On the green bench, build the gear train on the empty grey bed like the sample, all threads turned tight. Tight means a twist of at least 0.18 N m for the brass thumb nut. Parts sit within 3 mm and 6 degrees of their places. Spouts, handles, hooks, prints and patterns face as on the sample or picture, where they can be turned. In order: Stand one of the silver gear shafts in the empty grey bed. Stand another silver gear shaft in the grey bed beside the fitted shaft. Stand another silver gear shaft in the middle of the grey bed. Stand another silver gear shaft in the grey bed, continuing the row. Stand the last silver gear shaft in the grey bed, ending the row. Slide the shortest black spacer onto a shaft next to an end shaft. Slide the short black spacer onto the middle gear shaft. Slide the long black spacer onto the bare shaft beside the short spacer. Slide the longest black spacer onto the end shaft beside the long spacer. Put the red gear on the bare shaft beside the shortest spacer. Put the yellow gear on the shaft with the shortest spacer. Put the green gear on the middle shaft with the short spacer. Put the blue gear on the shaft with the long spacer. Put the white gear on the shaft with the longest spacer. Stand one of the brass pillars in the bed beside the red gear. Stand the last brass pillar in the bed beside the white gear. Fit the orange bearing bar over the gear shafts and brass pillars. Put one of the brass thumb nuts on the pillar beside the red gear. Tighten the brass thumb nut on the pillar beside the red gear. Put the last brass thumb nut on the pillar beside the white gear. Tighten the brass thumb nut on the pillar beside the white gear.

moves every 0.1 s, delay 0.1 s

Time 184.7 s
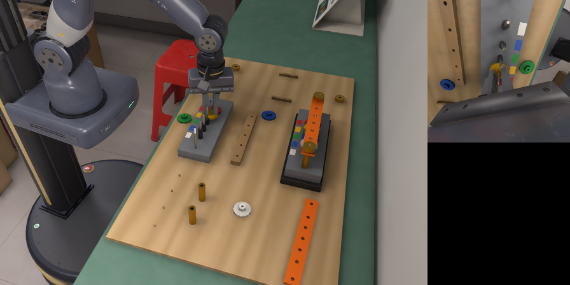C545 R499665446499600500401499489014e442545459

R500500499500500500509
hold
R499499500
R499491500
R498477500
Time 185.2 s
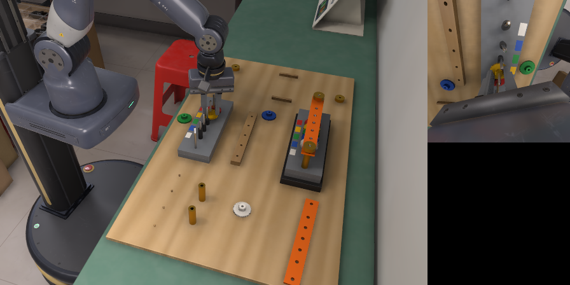C545 R499665446499600500401499489023e441545459

R494466501500500499504
R488462503
R481473505
R476496507
R473518508
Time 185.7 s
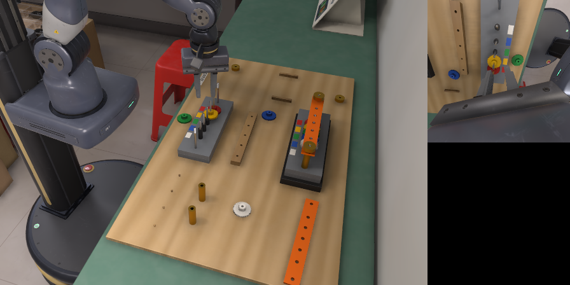C545 R493650447500600500401500489027e427539462

R472535508
R476539506
R482536504
R490523503
R495510501
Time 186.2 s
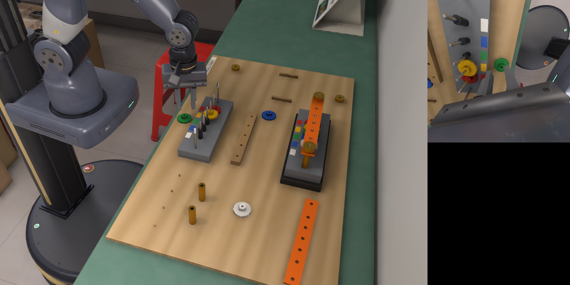C545 R481668451499600500401499489027e432541461

hold
hold
hold
R500509500499500500500
R499517500499500500473
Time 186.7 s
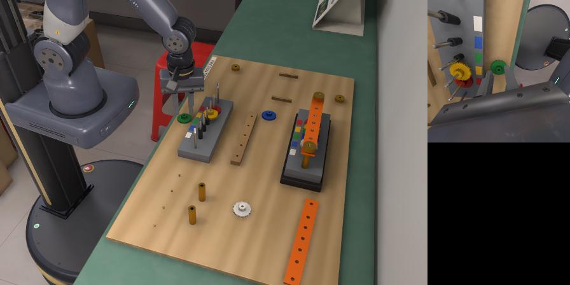C545 R481672451499600499401499489027e434542461

R499513500
hold
hold
hold
hold
R500488499
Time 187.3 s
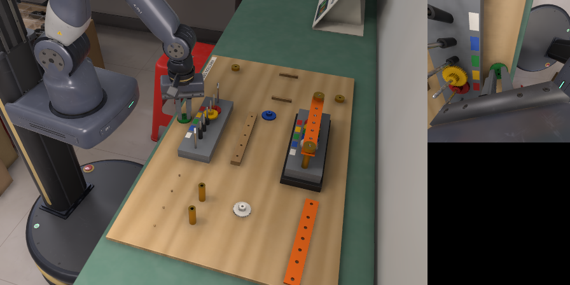C545 R480673451499600499401499489013e437543460

R501475498
R506465495
R513461490
R518461486
R520464484
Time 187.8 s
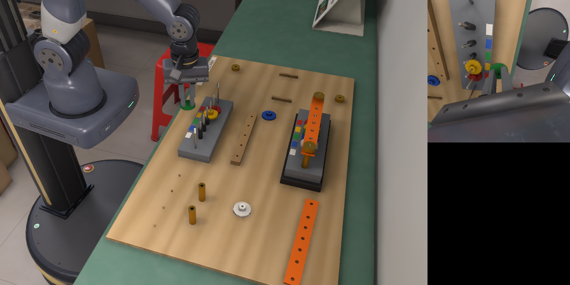C545 R486656447500600499401499489013e426539462

R521473484
R521484484
R518498486
R515506488
R509506493
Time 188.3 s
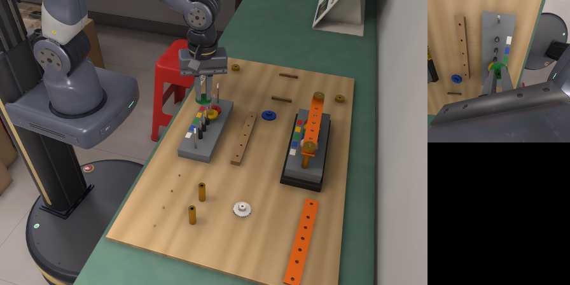C545 R496649439499600499401499489013e431541459

hold
hold
hold
R499504500
R499508500
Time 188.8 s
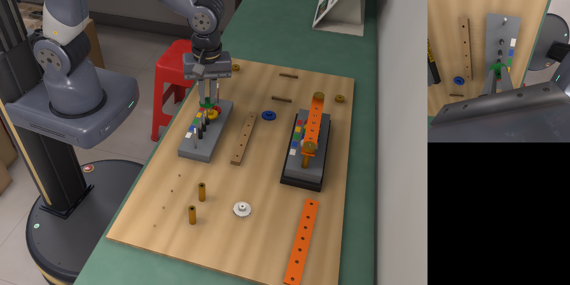C545 R497651439499600499401499489013e432541459

R499510500
R499510500
R499506500
hold
hold
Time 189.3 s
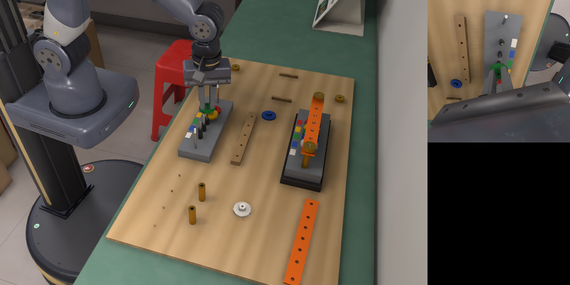C545 R497655439499600499401499489013e434542458

R499510499
R500520499
R500521500
R499515500
R499509500
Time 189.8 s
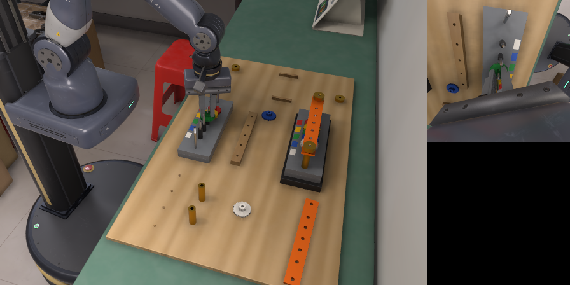C545 R497663439499600499401499489013e439544457

hold
hold
R499500500500500500510
R499500500500500500509
hold
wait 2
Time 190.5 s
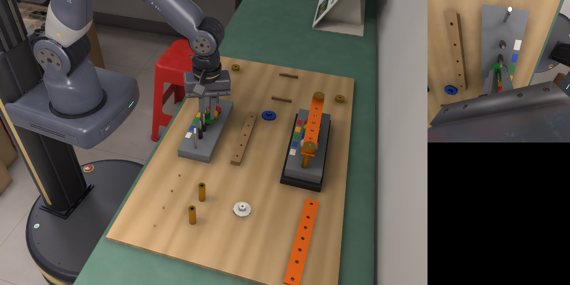C545 R497663439499600499401499489017e440544456

hold
R500497499
R500487500
R501475501501500500505
R506469503
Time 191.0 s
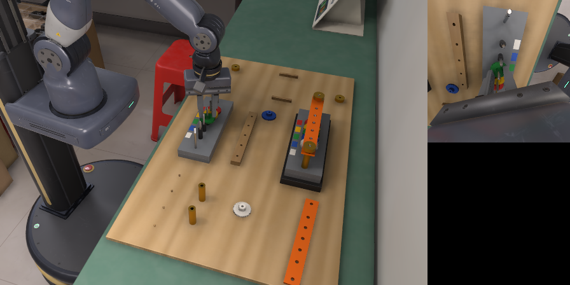C545 R497658439499600499401499489027e437543457

R514471505500500500500
R525484509
R535498513
R540511514
R541518515
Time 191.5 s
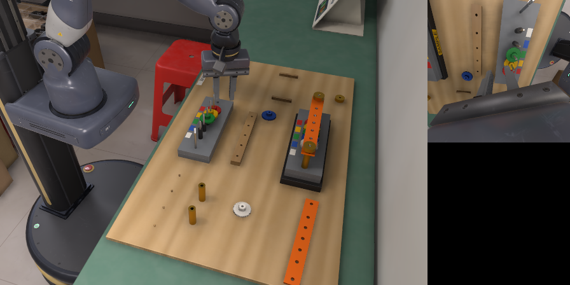C545 R512652444499600499401499489027e444546459

R541521515
R540521514
R540522514
R537522514
R530519511
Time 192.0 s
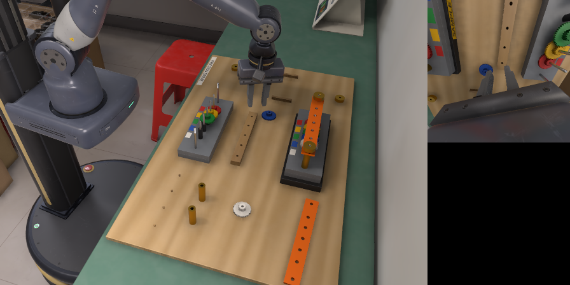C545 R535665452499600499401499489027e464560461

R522514508
R511507504
hold
hold
hold
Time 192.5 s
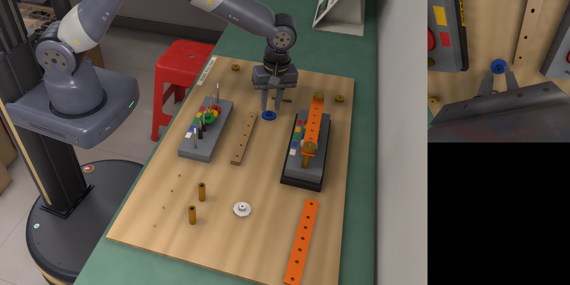C545 R541669454499600499401499489027e470565461

hold
hold
R499499499
hold
R498499499
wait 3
R499505499
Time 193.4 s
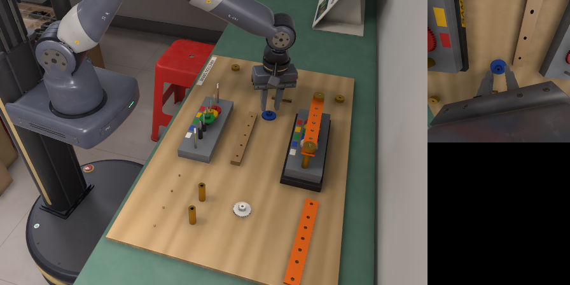C545 R541669454499600499401499489027e469565461

R500511499
R500512499
R499508500
R498504500
hold
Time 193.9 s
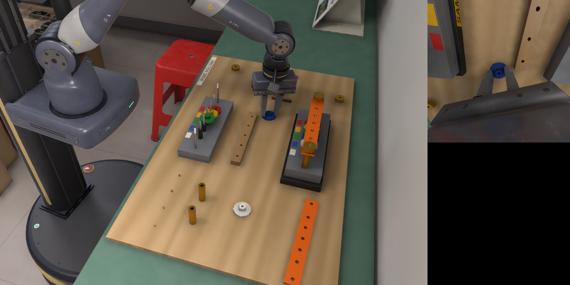C545 R541674454499600499401499489027e471567461

hold
R499499499500500500473
hold
hold
hold
hold
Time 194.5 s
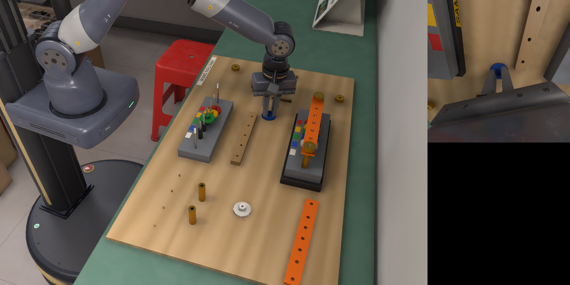C545 R541674454499600499401499489014e471567461

hold
hold
R499499500
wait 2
R499486500
R496473498
R485468493
R474469488
R465472483
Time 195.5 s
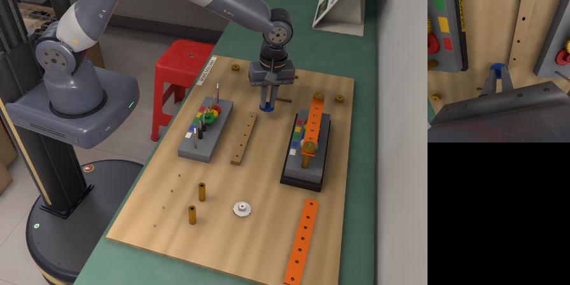C545 R535662451500600499401500489014e463559460

R459475481
R456477479
R456479479
R456480479
R457482479
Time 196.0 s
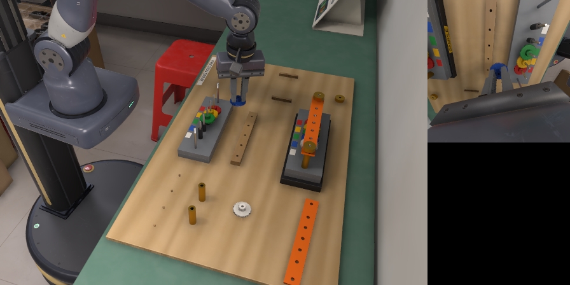C545 R512650441500600499401500489014e443546458

R457487479
R459495480
R471505486
R484511492
R493508497
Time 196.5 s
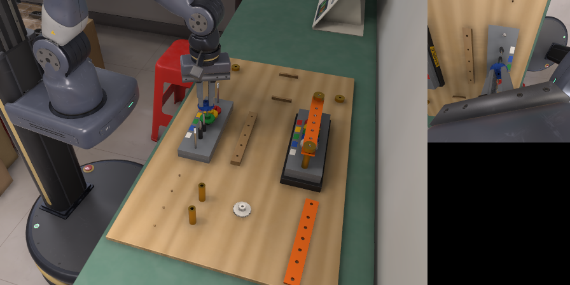C545 R495649432499600499401499489014e431541457

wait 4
R500500500
hold
R500500500
hold
hold
R500504499
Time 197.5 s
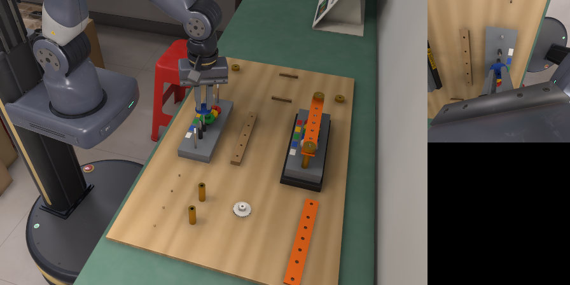C545 R495650432499600499401499489014e431541457

R500508499
R499509500
R499509500
R499513499
R500517498
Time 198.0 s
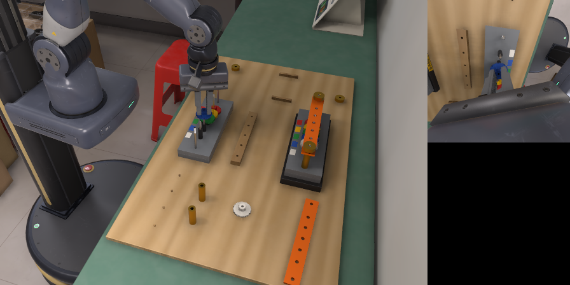C545 R495655432499600499401499489014e434542456

R500517499
R499514500
R499507500
hold
hold
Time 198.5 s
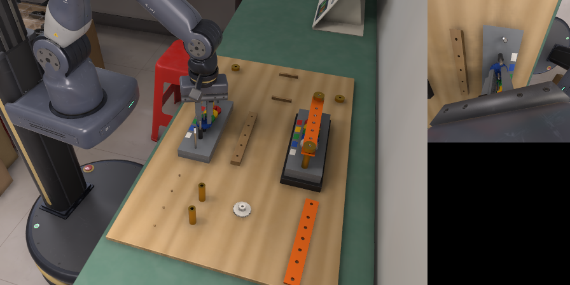C545 R495661432499600499401499489014e438544454

R499500500500500500510
R499500500500500500509
hold
hold
R500497499
